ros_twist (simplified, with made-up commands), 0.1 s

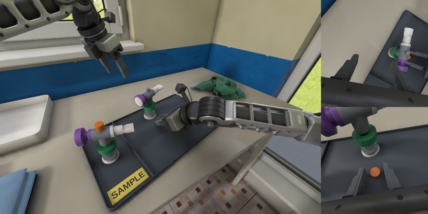R 487 -129 782, 66 41 -63, 53 -85 0, 38. L 588 9 949, 24 -27 -93, -75 -66 0, 68. Base. Head -15 36. Camera 125 -22 1116, 78 -21 -59, -26 -97 0

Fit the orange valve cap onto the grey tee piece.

right_twist: {linear: {x: 0.000, y: 0.000, z: 0.000}, angular: {x: 0.00, y: 0.00, z: 0.00}}
right_gripper: {position: 0.000}
left_twist: {linear: {x: 0.000, y: 0.000, z: 0.000}, angular: {x: 0.00, y: 0.00, z: 0.00}}
left_gripper: {position: 0.068}
cmd_vel: {linear: {x: 0.000, y: 0.000}, angular: {z: 0.00}}
head: {pan: 0.00, tilt: 0.00}
